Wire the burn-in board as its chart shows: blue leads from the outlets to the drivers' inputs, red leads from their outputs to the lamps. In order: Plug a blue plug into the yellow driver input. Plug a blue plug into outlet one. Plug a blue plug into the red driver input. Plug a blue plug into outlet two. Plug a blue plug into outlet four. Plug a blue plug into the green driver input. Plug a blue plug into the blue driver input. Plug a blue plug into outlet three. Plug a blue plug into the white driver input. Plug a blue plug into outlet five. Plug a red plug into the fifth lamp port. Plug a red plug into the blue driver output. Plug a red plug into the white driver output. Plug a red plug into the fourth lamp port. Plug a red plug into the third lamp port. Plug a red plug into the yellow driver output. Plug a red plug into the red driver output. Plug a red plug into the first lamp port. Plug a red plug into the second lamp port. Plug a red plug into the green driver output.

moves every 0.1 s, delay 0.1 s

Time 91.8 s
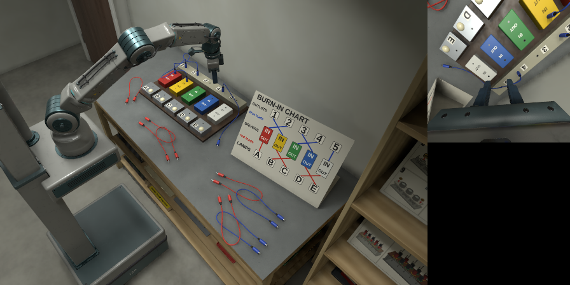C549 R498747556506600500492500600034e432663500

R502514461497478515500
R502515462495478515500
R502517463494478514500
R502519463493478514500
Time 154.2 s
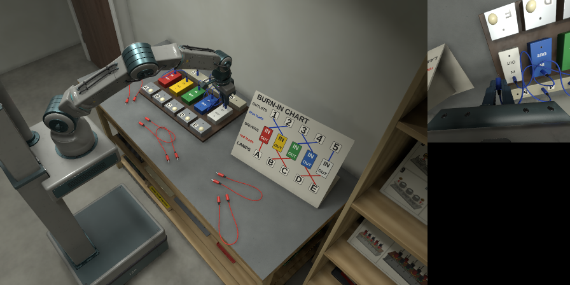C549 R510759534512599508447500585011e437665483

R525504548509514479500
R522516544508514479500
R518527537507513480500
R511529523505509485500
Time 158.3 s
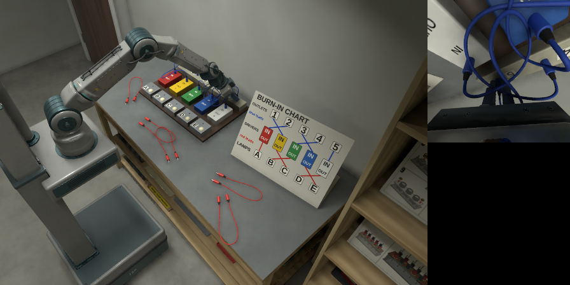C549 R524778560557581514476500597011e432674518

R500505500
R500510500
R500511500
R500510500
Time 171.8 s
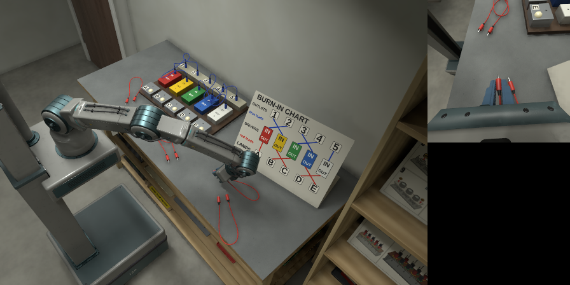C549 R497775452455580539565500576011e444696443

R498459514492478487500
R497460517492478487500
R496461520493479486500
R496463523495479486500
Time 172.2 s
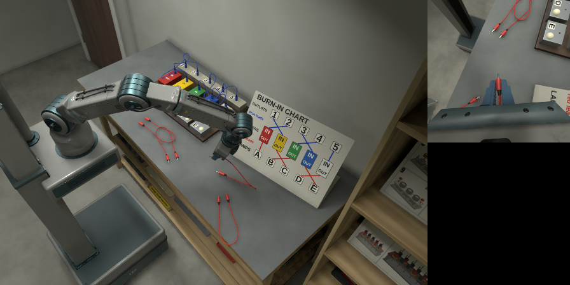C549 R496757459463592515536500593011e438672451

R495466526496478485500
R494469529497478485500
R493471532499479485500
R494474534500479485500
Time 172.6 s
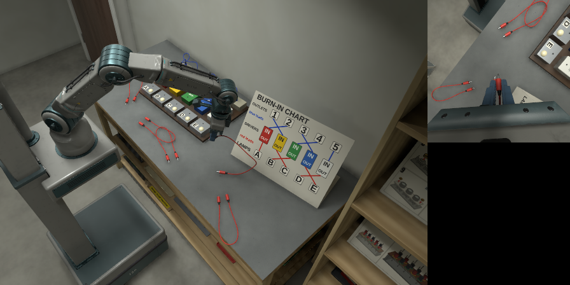C549 R493743470482598501505500600011e425653460

R493478536501479485500e469473509
R493481538503478485500
R492486540504478485500
R492491541505479485500
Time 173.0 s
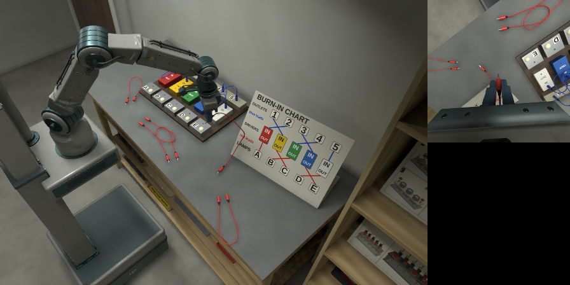C549 R490734486504600501473500596011e412641464

R492498542506479486500
R492504541508479487500
R493511539509478487500
R493518536510478488500
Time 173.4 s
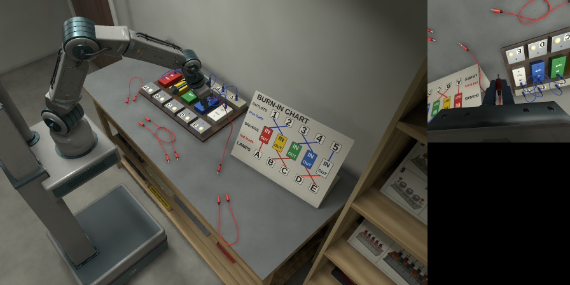C549 R487735503522596515444500583011e403635466

R495526532511479489500
R496532527511479489500
R497536520512478490500
R497538515513478491500
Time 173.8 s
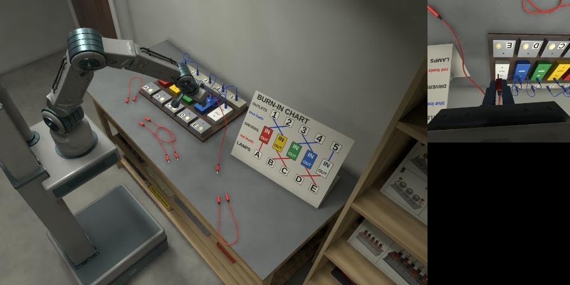C549 R484746516529588537421501561011e407639459

R499541510514479493500
R499541507514480494500
R500536504512485495500
R500528502508490497500
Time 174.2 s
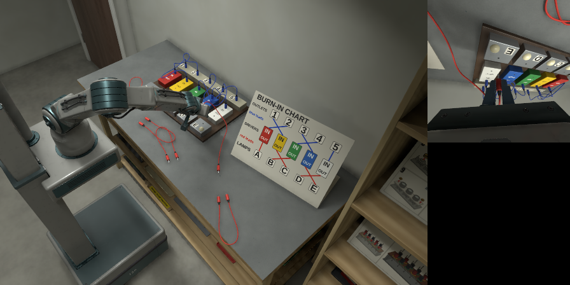C549 R483763521522576561406500534011e422662435

R499516501
hold
R499501500500500500500
hold
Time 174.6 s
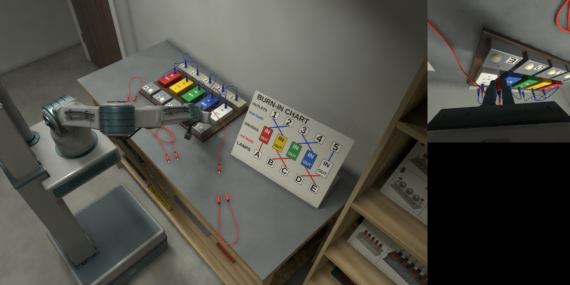C549 R483769521520572566404500529011e427675427

hold
hold
hold
hold
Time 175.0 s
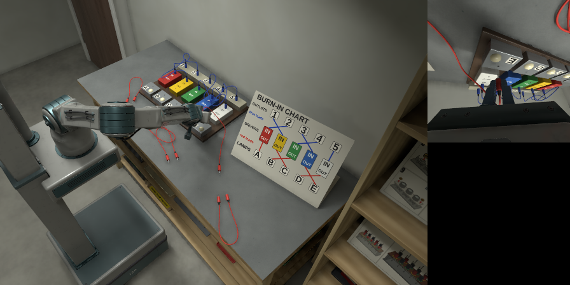C549 R483769521520572566404500529011e427676427

R500506501
R499512501
R499513501
R499511500499500500500
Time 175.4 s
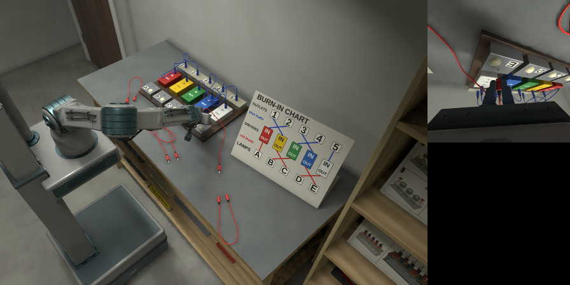C549 R483772521520572566404500529011e428677427

R500509500
R500507501
R500504500
hold
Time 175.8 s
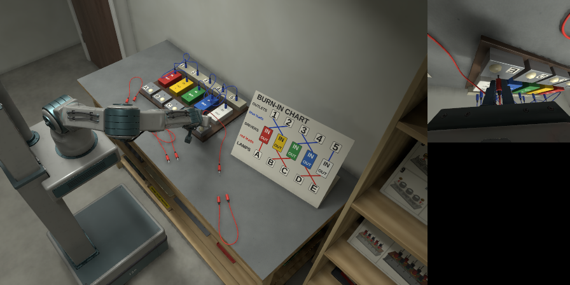C549 R483775522520573566404500528011e429679428

hold
R500505500
R500509500
R500511500
R500512500
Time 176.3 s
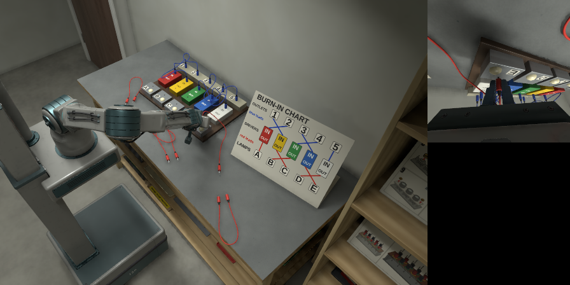C549 R483777522520572566404500529011e430680428

hold
hold
R500504500
R500500500
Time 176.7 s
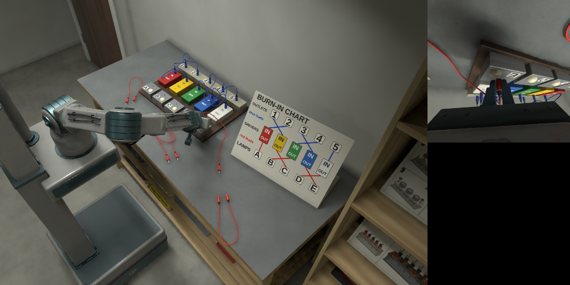C549 R483778522520572567404501529011e430682427

R500499500
hold
hold
R500499500500500500517
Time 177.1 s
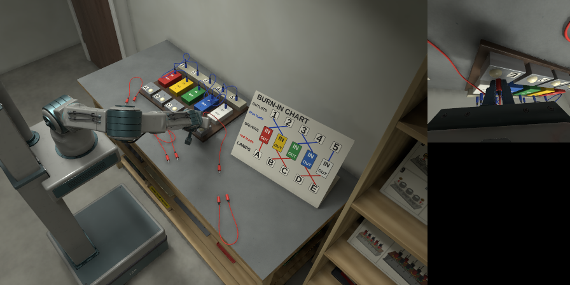C549 R483778522520573566404500529011e430681428

hold
hold
hold
R499496496
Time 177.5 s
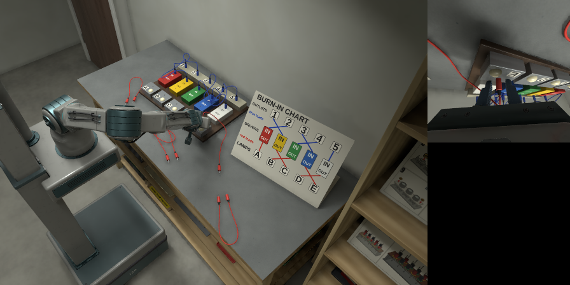C549 R483778522520573566404500529028e430680428

R497487489499500501500
R496477482494499502506
R495468478485497504500e481454517
R496465477479496506500e481446532
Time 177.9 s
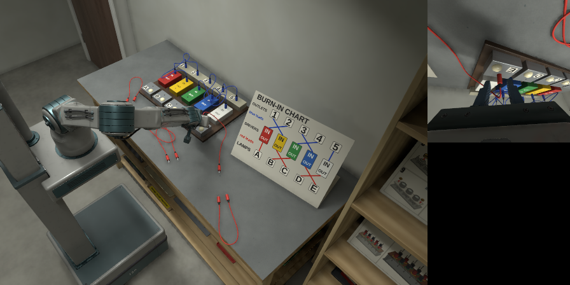C549 R482771516518577561404500528034e426675427

R499467476476495506500
R503473474475495506500
R507479470474495506500
R511487467473496506500
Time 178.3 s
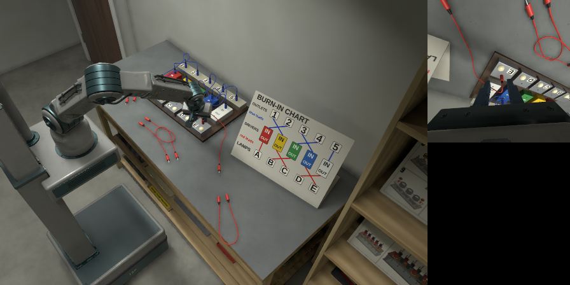C549 R482758505507594532402500521034e419655441

R514496465473496505500
R515504465473496505500
R516510466473495504500
R517516468473495504500
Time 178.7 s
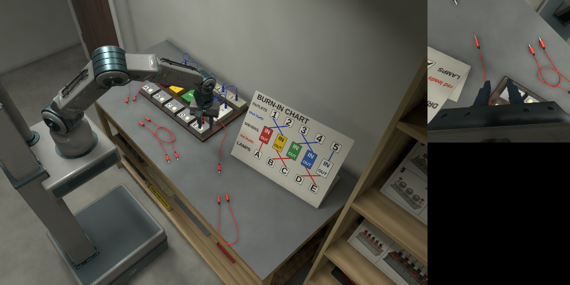C549 R488756490499600495401500514034e422651456

R517520470473495503500
R517524473473496502500e528526528
R516527475473496502500
R515530477473495502500
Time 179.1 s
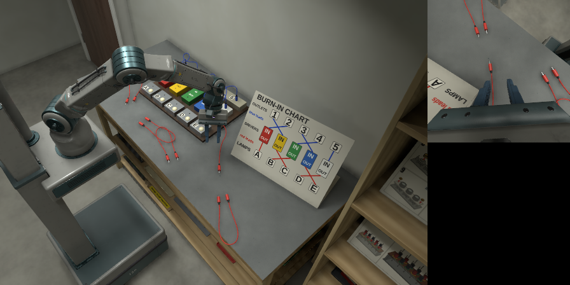C549 R495765478497590458400500508034e432659468

R513532481473495501500
R510530486476495500500
R506525491481496500500
R503517495488498500500
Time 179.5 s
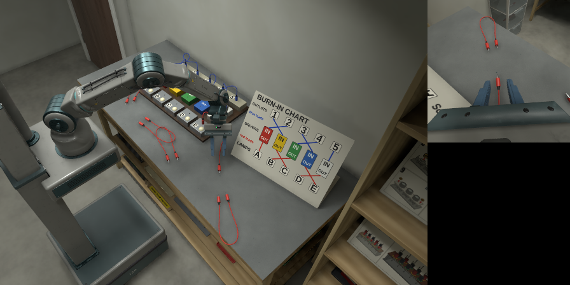C549 R500777471499570429400500501034e443674481

R501508498
R500502499498499499500
hold
R500500501500500500500
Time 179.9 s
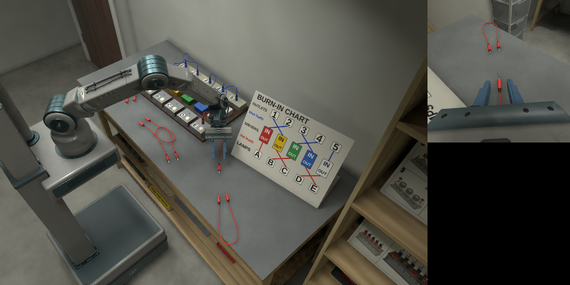C549 R500780470500564423400500500034e445680486

R501504497500501500490
R500511491
R499517488500501500500
R499520491e506514494
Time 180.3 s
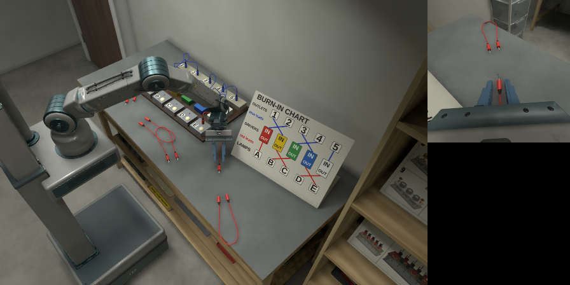C549 R500783468500564423400500501024e446682486

R500518495
R500513498
R500507500
R500503500
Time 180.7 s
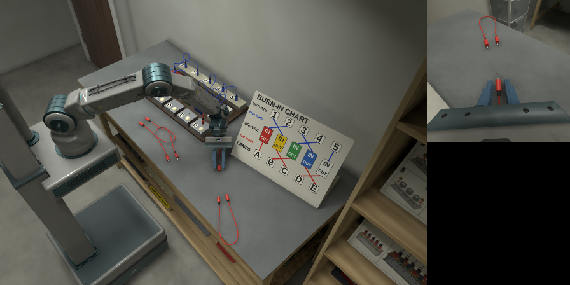C549 R500790465499564423400500501024e448687484

hold
hold
R501501500
R501499500
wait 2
R500499500500500500476
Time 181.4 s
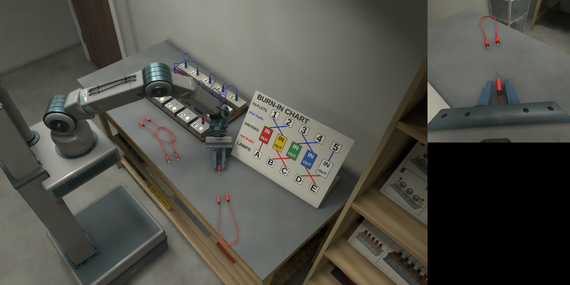C549 R500789465499564423400500501024e448687484

hold
hold
hold
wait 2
R499490503503500500500
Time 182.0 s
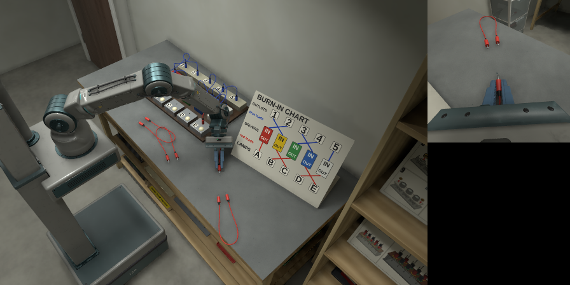C549 R500789465499564423400500501010e448687484

R498478508507501500500
R495469519514501500500
R492466531520501500500
R490467541524501500500
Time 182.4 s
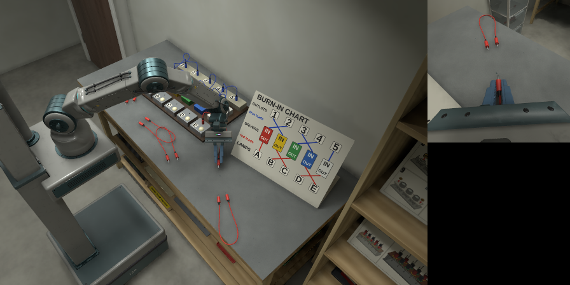C549 R499782470499572430400500502010e445678481

R489470546525502499500e480469477
R489474548526502499500
R488477549526502499500
R487479551525501499500
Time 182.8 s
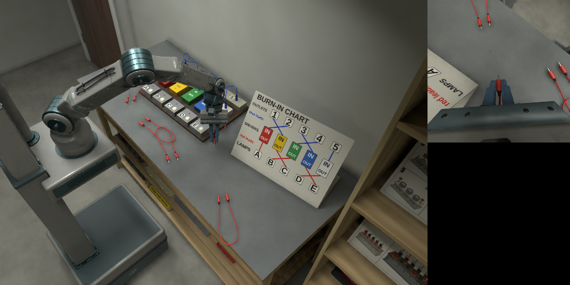C549 R495769488499592460400501504010e436664472

R487481552525501499500
R488484552526502499500
R487486552526502499500
R487488553526501499500e497501478
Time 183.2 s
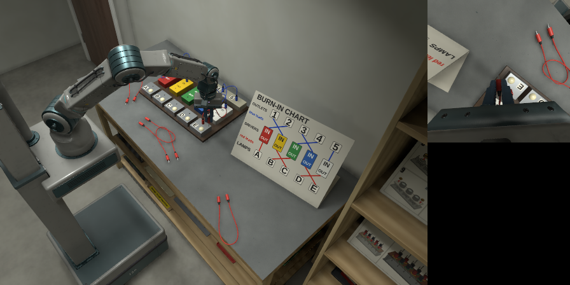C549 R490761510500600495400501506010e430657466

R487491554526501498500
R487497554526501498500
R487503554526501498500
R489514549526501498500
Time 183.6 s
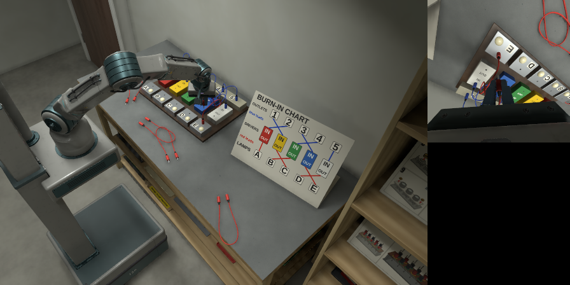C549 R484757532503595531400501508010e430658458

R491525540525502498500
R494529525519502499500
R496526513511501499500
R498516505505500499500
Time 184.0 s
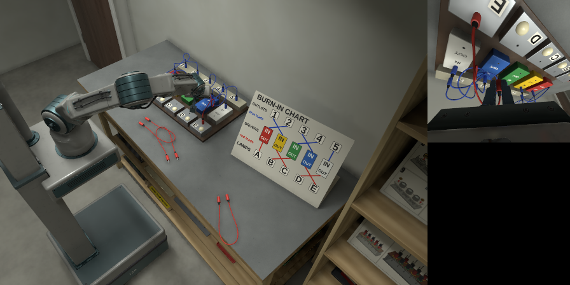C549 R480766549506580560401500510010e437671451

hold
hold
hold
R501507499
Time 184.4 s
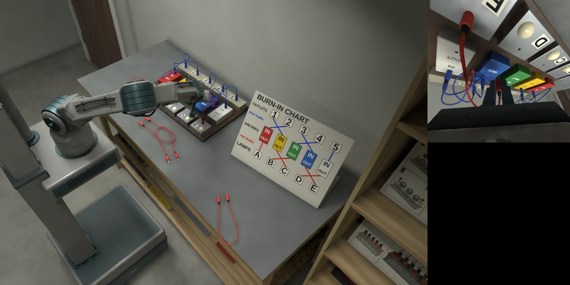C549 R480769550507577564401500511010e439676450

R501513499
R501513499
R500510499499500500500
R500508499
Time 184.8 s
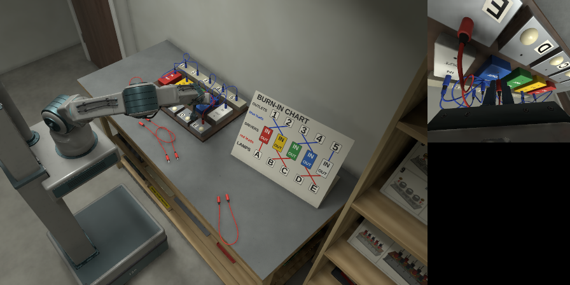C549 R480773550507577564401500510010e440678450

R500507500
R500505500
hold
hold
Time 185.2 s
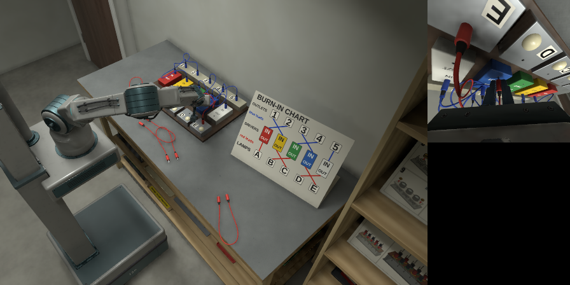C549 R480776550507577563401500510010e441680450

R500506500
R500510500
R500511500
R500512500
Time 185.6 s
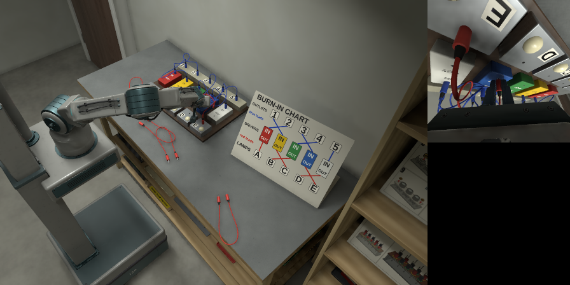C549 R480777550507577564401501510010e442680451

R500510500
R500508500
R500504500
R500501500
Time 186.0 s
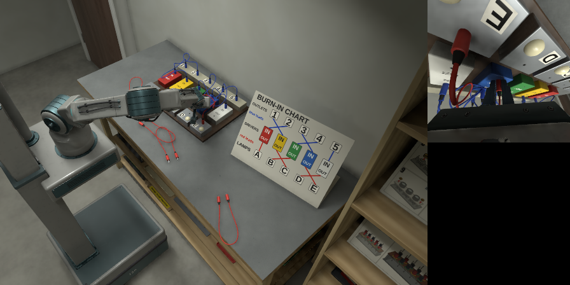C549 R480778550507576564401501510010e442682450

R500500500
hold
hold
R500500499500500500518
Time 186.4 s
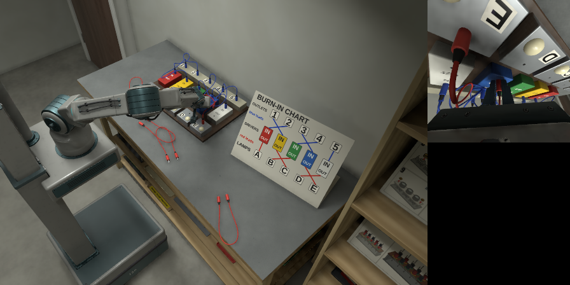C549 R480778550507577563401500510010e442681451

hold
hold
hold
R500495497499501500500
R499486490499502501500
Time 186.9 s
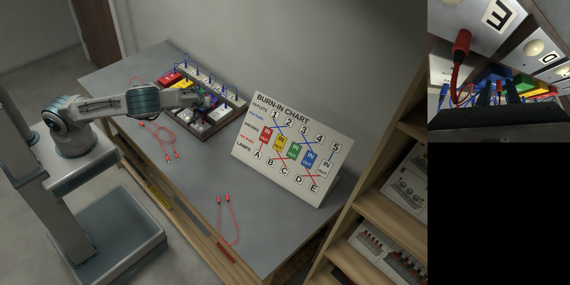C549 R480778550507577563401500510028e442681451

R498474482497506501506
R498463476494513501500
R499459474491519502500
R500461474489522504500
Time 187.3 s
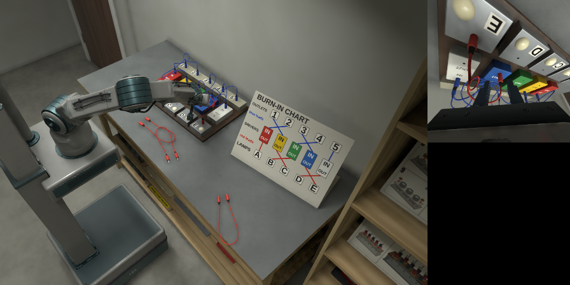C549 R480768543512580558402500521034e434667450

R502464473489524505500
R502467471489524506500
R503470467490524507500
R505473464491524508500
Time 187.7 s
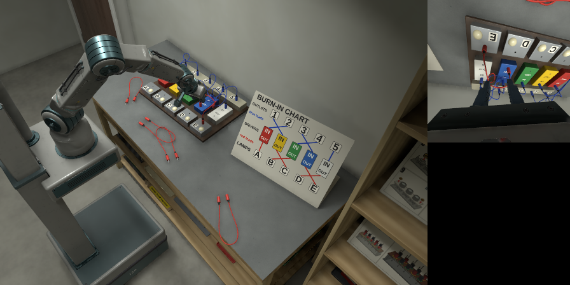C549 R480752531524589539415500552034e416644463

R506476462491524508500e477484514
R505479461491524509500
R506482458492524510500
R507485457494524510500
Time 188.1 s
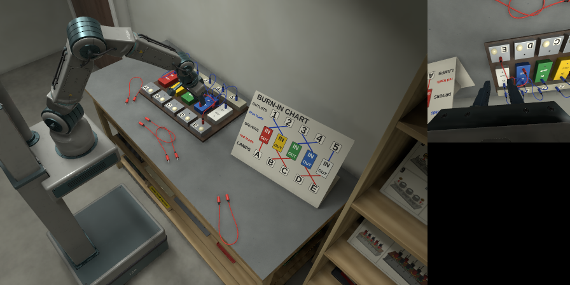C549 R482741515523596518439500579034e405636469

R508488456495524511500
R508491456495524511500
R508494456496524512500
R508497455497524512500
